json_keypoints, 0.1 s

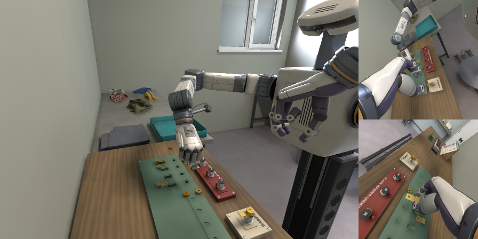R 518 -51 96, 6 -6 -100, -1 100 -6, 5, tips 15 32 124, 16 61 126, 6 44 68, -10 41 60, -21 40 55. L 380 180 292, 0 0 -100, -23 97 0, 25, tips 15 -27 124, 24 -67 125, 6 -67 125, -10 -40 66, -21 -39 59. Base. Camera 740 439 457, -32 -88 -35, -94 34 0
{"right": {"points": [511.4, -43.7, 215.2, 518.5, -63.1, 96.3, 518.2, -38.0, 94.9], "thumb": [15.1, 32.2, 124.2], "index": [15.5, 60.9, 125.6], "middle": [6.4, 43.7, 67.8], "ring": [-9.7, 40.9, 60.2], "little": [-21.3, 40.0, 54.8]}, "left": {"points": [379.5, 179.7, 412.0, 374.7, 202.1, 292.1, 384.9, 158.3, 292.0], "thumb": [15.1, -26.7, 124.0], "index": [23.8, -66.6, 125.4], "middle": [6.3, -66.8, 125.1], "ring": [-9.5, -40.4, 65.8], "little": [-21.5, -39.2, 59.4]}, "base": [0.0, 0.0, 0.000]}

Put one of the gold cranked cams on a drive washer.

{"right": {"points": [468.3, -6.6, 214.9, 478.4, -25.7, 96.4, 478.1, -5.7, 94.9], "thumb": [15.9, 37.3, 122.8], "index": [15.9, 56.6, 124.5], "middle": [6.3, 43.6, 68.4], "ring": [-9.8, 41.1, 59.9], "little": [-21.0, 39.9, 54.8]}, "left": {"points": [379.4, 179.9, 412.5, 374.6, 202.3, 292.6, 384.9, 158.3, 292.5], "thumb": [15.2, -26.5, 124.0], "index": [24.2, -67.3, 125.3], "middle": [6.3, -67.3, 125.0], "ring": [-9.5, -40.5, 65.3], "little": [-21.3, -39.2, 59.4]}}
